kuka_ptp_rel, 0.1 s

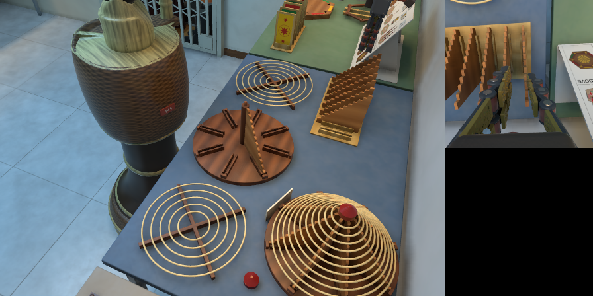R joints -53 62 7 42 -1 70 -150, 529 658 199, 0 -2 -100, -39 92 -2, 24. Torso joints 289. Base. Camera 987 -455 825, -50 46 -73, 67 74 0

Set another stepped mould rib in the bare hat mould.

PTP_REL {A1 -0.16, A2 0.94, A3 -0.29, A4 -0.90, A5 -0.04, A6 0.31, A7 -0.04}
